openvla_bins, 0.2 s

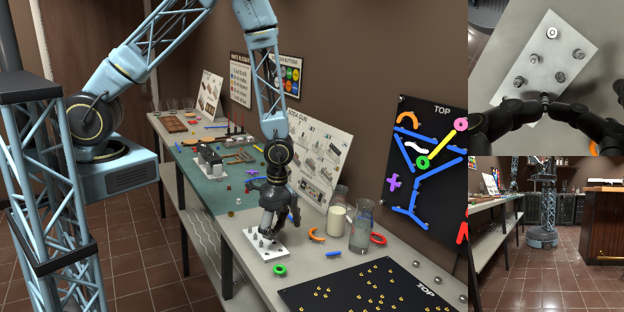R 124 235 1038, 0 92 38, 58 -31 75, 4, tips 0 -16 158, 30 96 176, 0 12 160, -30 95 176. Base. Camera 1554, 0 -93 -37

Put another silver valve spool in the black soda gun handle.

124 109 131 128 128 128 0 128 128 128 128 128 128 128 128 128 128 128 128 128 128 128
